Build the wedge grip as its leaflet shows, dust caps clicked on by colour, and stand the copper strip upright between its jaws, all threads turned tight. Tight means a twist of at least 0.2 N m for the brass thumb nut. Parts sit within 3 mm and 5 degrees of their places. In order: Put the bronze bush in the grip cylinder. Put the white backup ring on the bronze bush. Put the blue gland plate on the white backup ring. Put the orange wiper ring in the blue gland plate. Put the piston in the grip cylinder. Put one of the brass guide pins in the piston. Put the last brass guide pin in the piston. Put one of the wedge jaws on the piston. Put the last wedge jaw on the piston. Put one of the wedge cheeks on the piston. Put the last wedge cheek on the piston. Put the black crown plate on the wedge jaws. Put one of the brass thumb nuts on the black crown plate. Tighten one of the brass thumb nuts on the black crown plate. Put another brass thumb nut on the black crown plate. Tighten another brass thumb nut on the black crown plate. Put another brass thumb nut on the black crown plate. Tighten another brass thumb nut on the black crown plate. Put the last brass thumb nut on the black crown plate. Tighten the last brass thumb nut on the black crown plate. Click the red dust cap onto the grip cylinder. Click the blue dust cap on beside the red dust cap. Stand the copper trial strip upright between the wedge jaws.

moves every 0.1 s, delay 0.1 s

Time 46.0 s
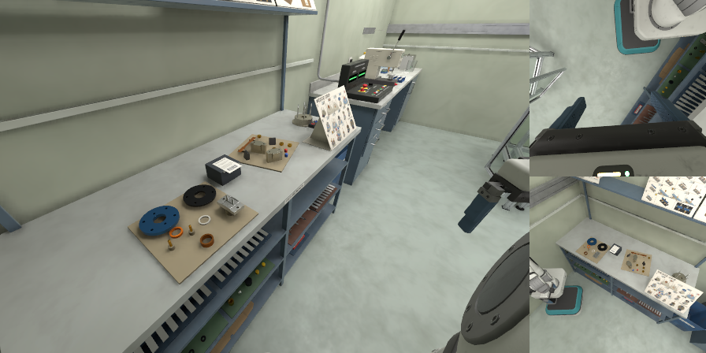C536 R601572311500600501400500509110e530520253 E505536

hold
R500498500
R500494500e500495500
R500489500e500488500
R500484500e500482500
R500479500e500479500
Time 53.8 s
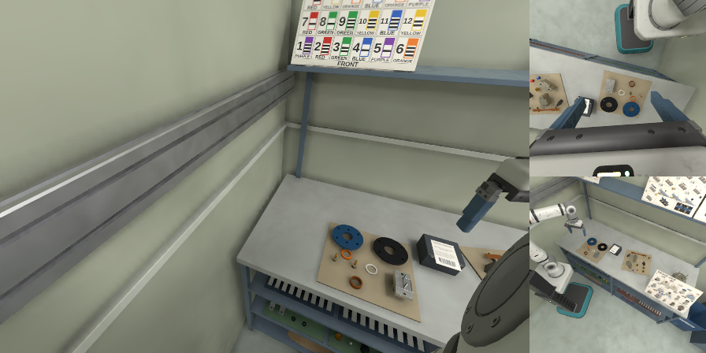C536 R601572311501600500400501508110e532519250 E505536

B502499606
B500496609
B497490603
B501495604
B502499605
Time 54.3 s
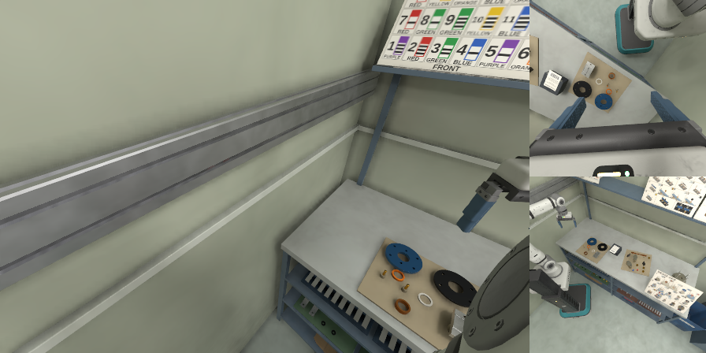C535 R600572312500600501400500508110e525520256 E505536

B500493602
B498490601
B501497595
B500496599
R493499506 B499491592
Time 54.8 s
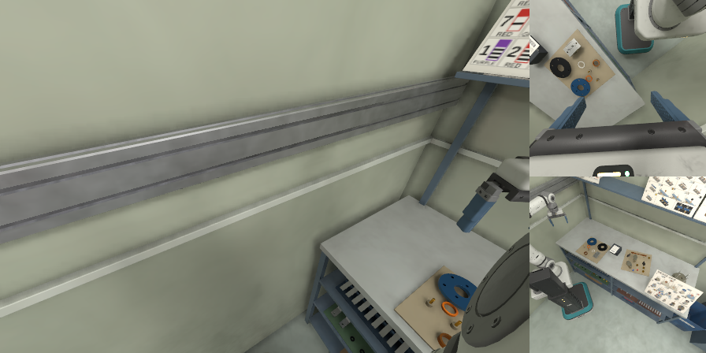C536 R600572312500600501400500508110e527520255 E505536

B501493590
B503497586
B501493586
R500500498 B500490582
B504495577
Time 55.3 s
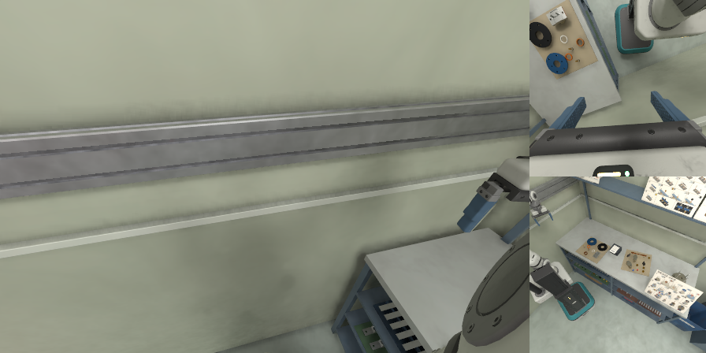C536 R602571311501600500400501508110e533519250 E505536

B504496578
B503491571
B503491571
B505494569
B502491568
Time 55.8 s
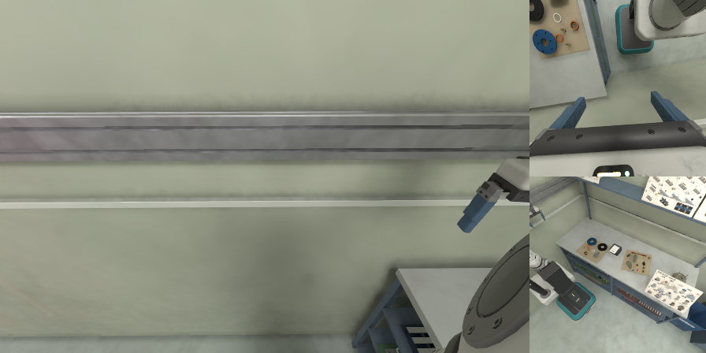C535 R601572312500600501400500508110e527520255 E505536

B501489562
B502491556
B502493552
R495500506 B500490547
B500490542
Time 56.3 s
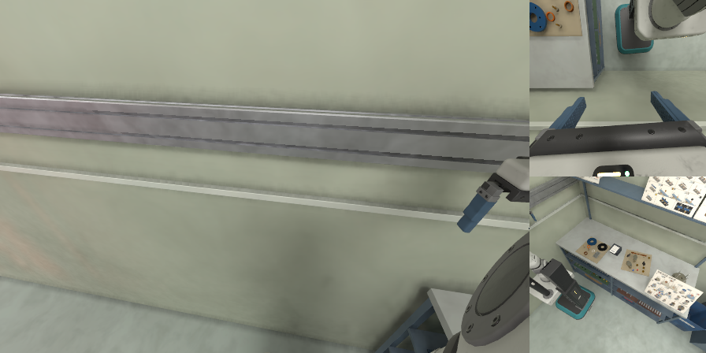C536 R601572311501600500400501508110e531520251 E505536

B501492536
R497500504500501500500 B500492533
R498500502 B500490528
B500491523
B500491519
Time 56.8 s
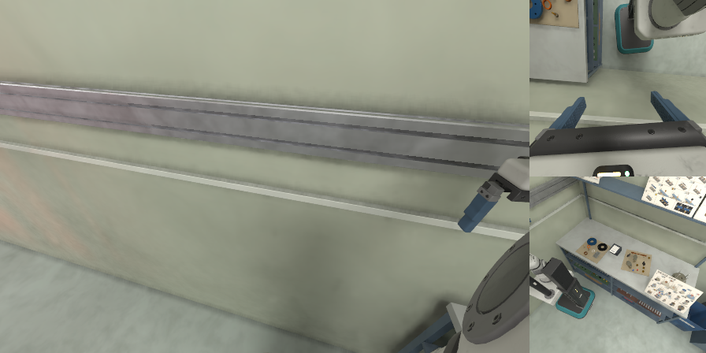C536 R601572311500600500400500509110e530520253 E505536

hold
hold
hold
hold
hold
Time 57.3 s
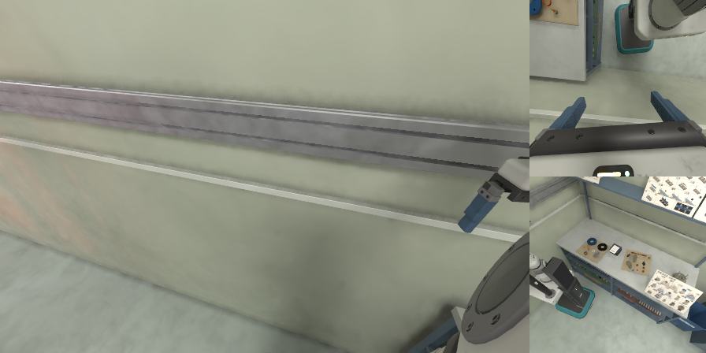C536 R601572311500600501400500509110e529520253 E505536

hold
hold
hold
hold
hold
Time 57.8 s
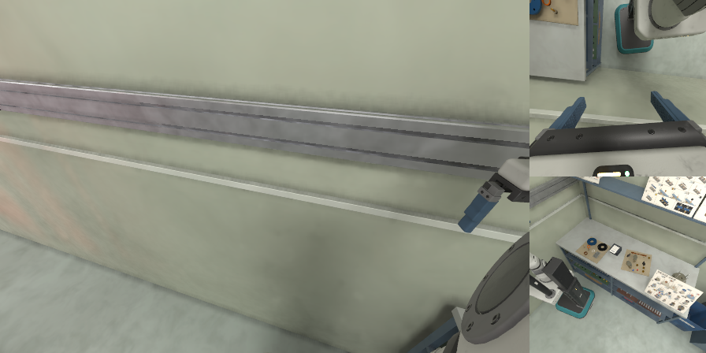C536 R601572311500600501400500509110e530520253 E505536

B500500500
E492500
E472500
E443500
E410500
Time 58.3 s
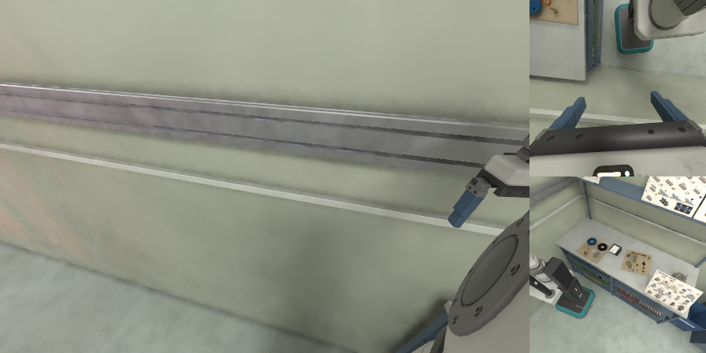C536 R593572320500600501400500500110e527520256 E500536

E381500
E358500
E344500
E339500
E344500
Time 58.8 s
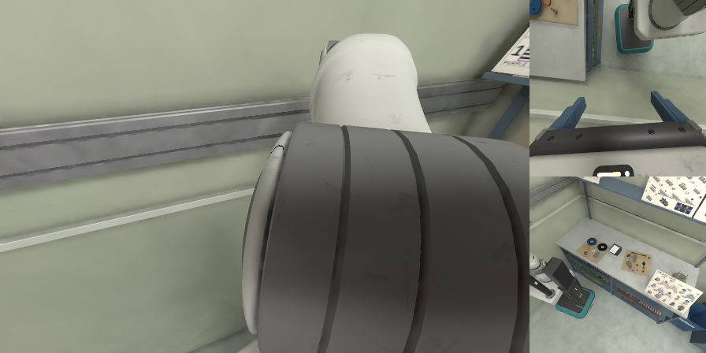C536 R521572359500600501420500440110e507520268 E464536

E359500
E383500
E414500
E448500
hold
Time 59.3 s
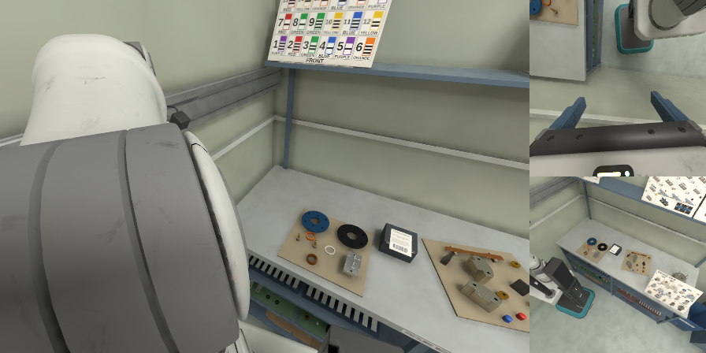C536 R438572346499600500473500404110e482520265 E426536

hold
hold
hold
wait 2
R506506502500504500460
R514513505500509500460
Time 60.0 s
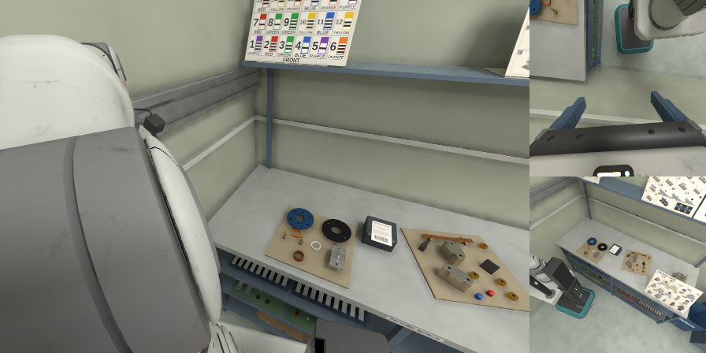C536 R432572342499600500478500402110e480520263 E423536

R526524508500517500460
R536532512500523500460
R544539514500528500460
R547543516500531500460
R549545516500532499460
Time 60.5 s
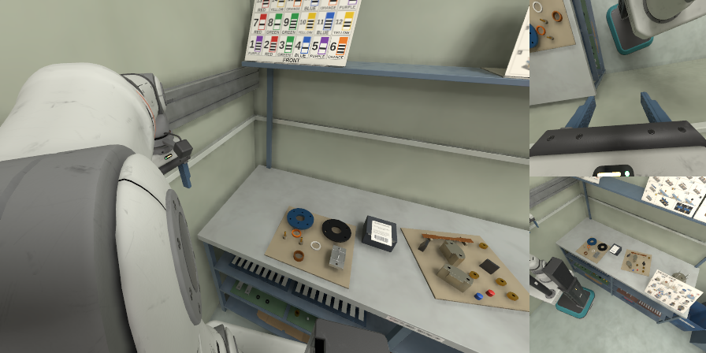C536 R446585347499600500448499415072e478520261 E423536

R549545516500531499460
R549544516501531499460
R548544516501532499460
R548544516500532499464
R549545516500531499500
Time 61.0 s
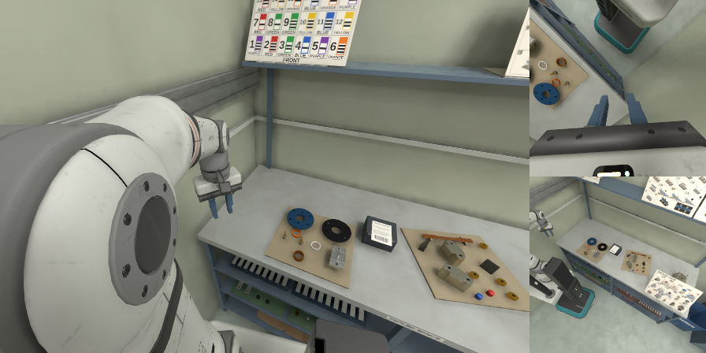C536 R474611356499600500407499462022e473519272 E423536

R549545516500531499500
R549545516500532499500
R549545516500532499500
R548545517500531499500
R548545516500531498500
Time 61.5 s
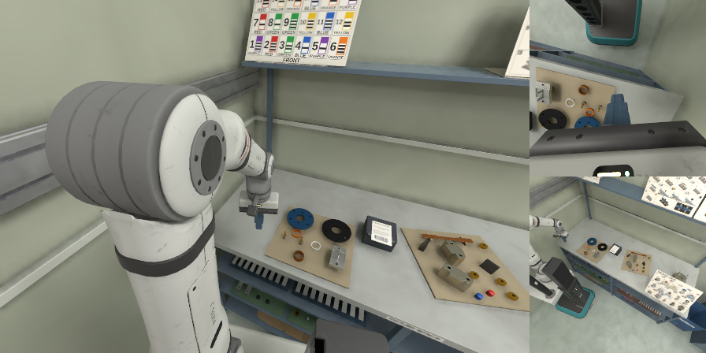C536 R496632364499600500401499513000e478520291 E423536

R548545516500532498500
R548544516501532499500
R545543516501532499500
R538540513500530499500
R529538511500525499500
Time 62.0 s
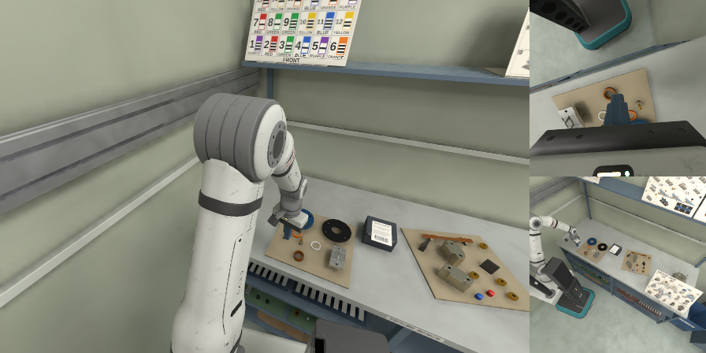C536 R523657372499600500428500569000e496532318 E423536

R521541508501515499500
R516543506
R509536504
R504525502
R501512500
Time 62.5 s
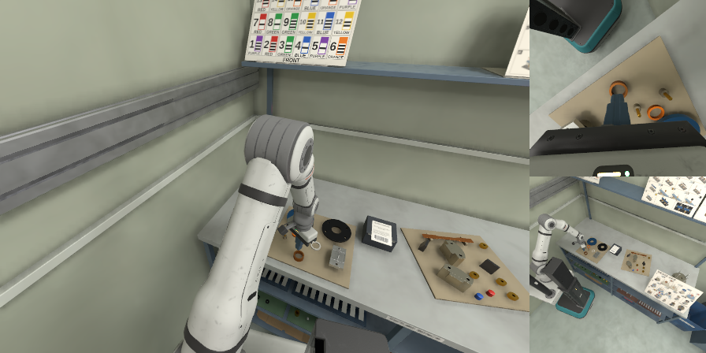C536 R532676375500600500441500581000e505542329 E423536

R500504500
hold
hold
R501507501
R503515503
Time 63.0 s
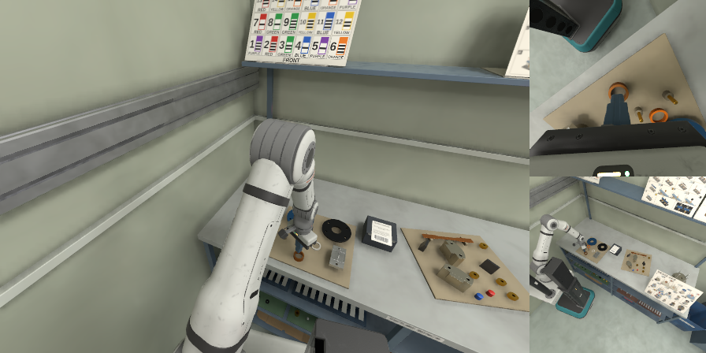C536 R532679376500600500441500581000e506544331 E423536

R504522504
R503524503
R501522501
R500516500
R500509500500500500500
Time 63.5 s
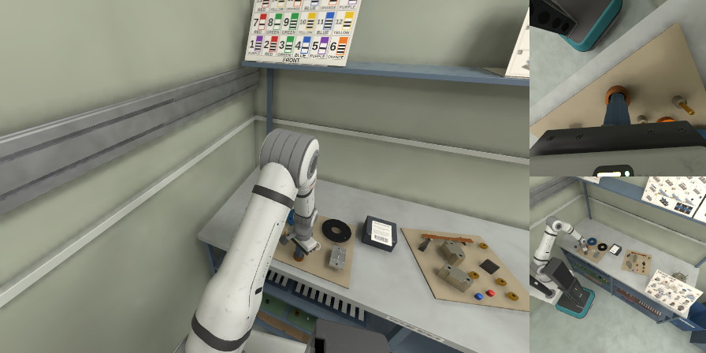C536 R533690377500600500441500581000e510551337 E423536

hold
hold
hold
R500499500500500500510
hold
R500500500
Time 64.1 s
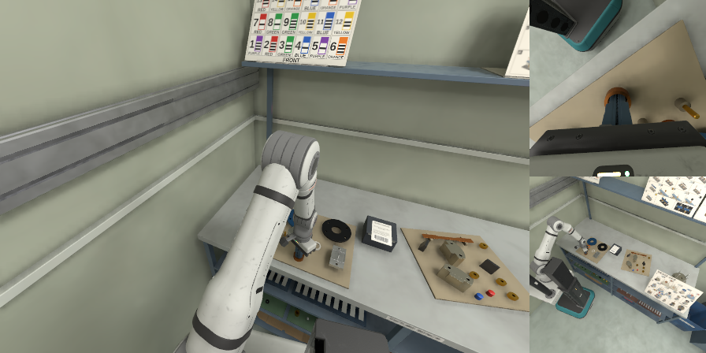C536 R534692377500600500441500581006e511552338 E423536

hold
R500496500500500500506
R500487500
R500471500
R500454500
R502442502
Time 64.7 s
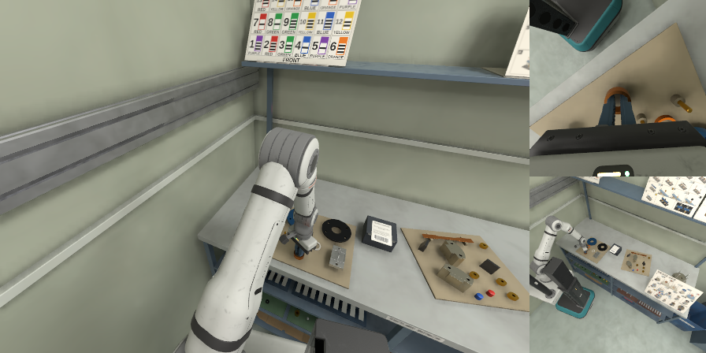C536 R534683377500600500441500581009e507545332 E423536

R505436505
R516443515
R532459529
R545478540
R551491544
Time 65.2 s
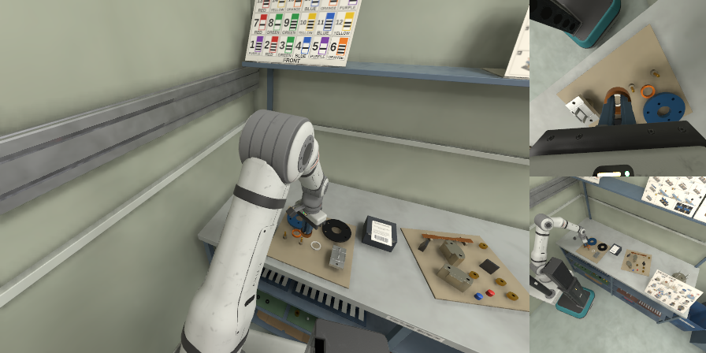C536 R541657383500600501441500581009e504538324 E423536

R550496544
R548497542
R540498535
R528499524
R515499513
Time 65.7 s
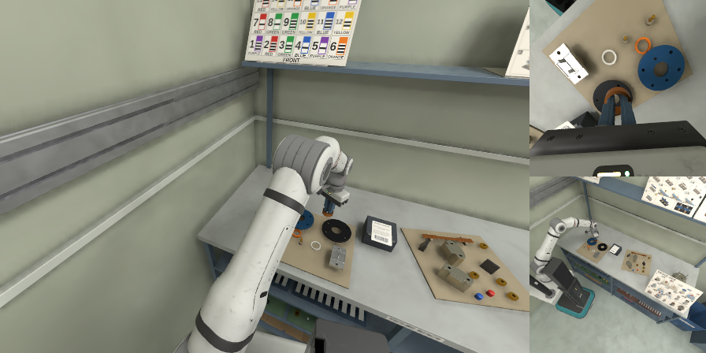C536 R565654404499600500441500581009e517555337 E423536

hold
R501500501
hold
hold
hold
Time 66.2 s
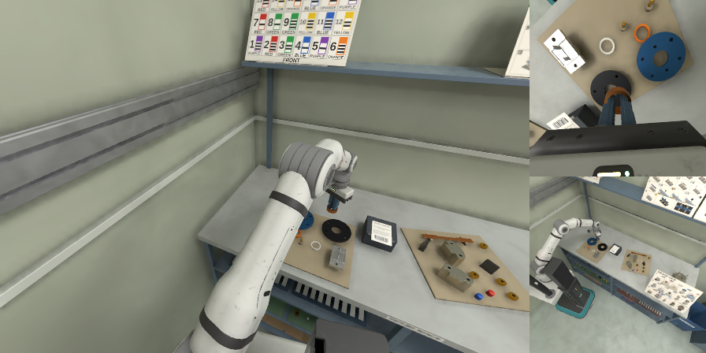C536 R569654408500600500441500581009e520558339 E423536

B499500500
B497500500
B495500499
B494500499
B492500499
B491500498
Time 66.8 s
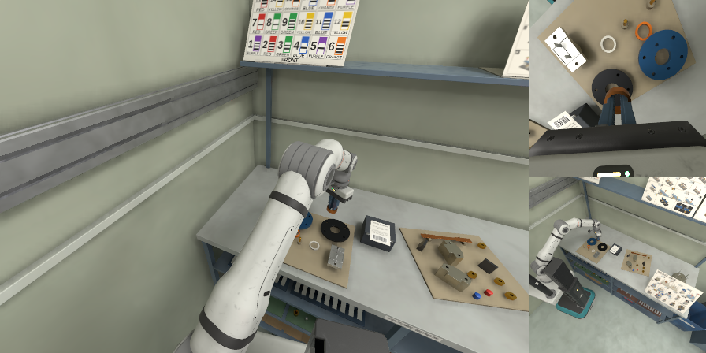C536 R569654408500600500441500581009e520558339 E423536

B490500498
B490500498
B490500497
B490500497
B489500497
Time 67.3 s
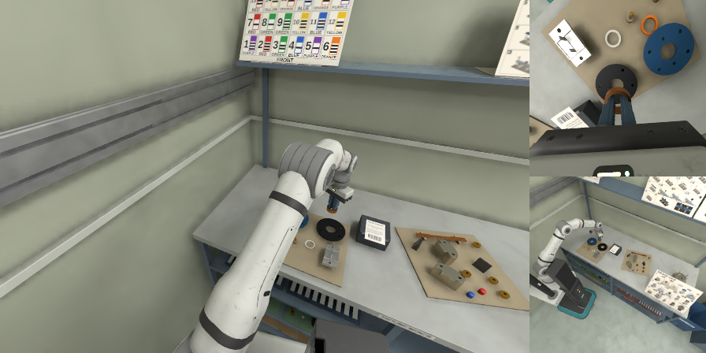C536 R569654408500600500441500581009e520558339 E423536

B490500496
B491500496
B492500496
B493500496
B495500496
